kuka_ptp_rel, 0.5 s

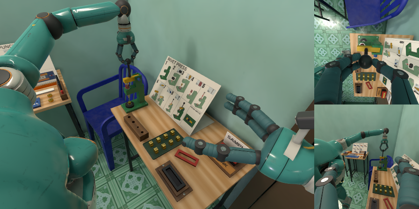R joints 52 38 12 100 -52 92 -129, 400 -147 453, -22 97 -7, 97 23 3, 126, tips 0 -75 146, 12 74 147, -12 74 147. L joints 100 87 -80 75 105 -97 -170, 489 483 315, -1 -1 -100, 100 -1 -1, 23, tips 0 20 145, 12 -21 146, -12 -21 146. Torso joints 470. Base. Camera 191 -274 670, 41 65 -63, 85 -53 0

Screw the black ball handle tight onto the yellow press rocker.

L: PTP_REL {A1 0.08, A2 0.05, A3 0.02, A4 0.12, A5 0.03, A6 -0.10, A7 0.10}
L: GRIP(10.8)
L: SET_thumb({thumb_x 0.0, thumb_y 24.9, thumb_z 11.0})
L: SET_index({index_x 0.0, index_y -20.7, index_z 7.1})
L: SET_middle({middle_x 0.0, middle_y -19.8, middle_z 7.0})
